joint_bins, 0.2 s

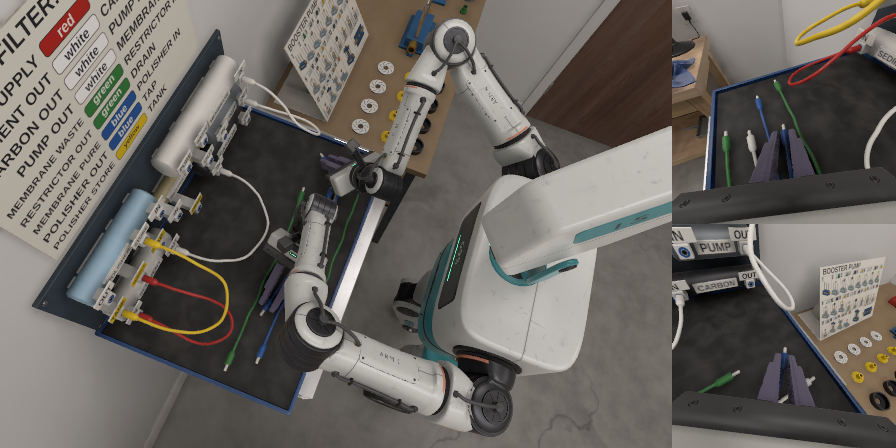R joints 118 26 -124 126 65 -90 -45, 475 -206 48, 58 -41 -71, -57 -82 0, 12. L joints 106 6 -120 91 89 -104 -23, 468 174 19, 15 69 -71, 98 -22 0, 18. Torso joints 392. Base. Camera 342 350 1030, 5 -38 -92, -93 -36 10

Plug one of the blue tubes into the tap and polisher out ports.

128 128 128 128 128 128 128 0 127 128 128 128 128 128 129 37 128 128 128 128
